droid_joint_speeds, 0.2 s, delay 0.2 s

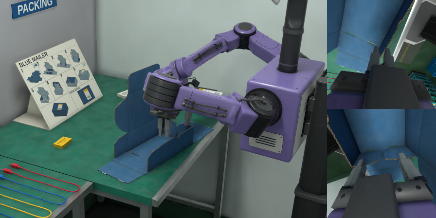R joints 106 29 69 103 -53 -88 14, 465 -66 91, 1 0 -100, 99 -14 1, 82. L joints 116 43 63 118 -51 -84 11, 426 118 119, 1 -6 -100, -99 -14 0, 14. Torso joints 706. Base. Camera -329 1572 929, 43 -81 -40, -88 -48 4

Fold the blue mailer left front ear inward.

[0.00, 0.00, 0.00, 0.00, 0.00, 0.00, 0.00, 0.12, 0.21, 0.47, -0.22, 0.33, -0.14, -0.13, 0.64, 1.00, 0.001, 0.000, 0.000, 0.00]
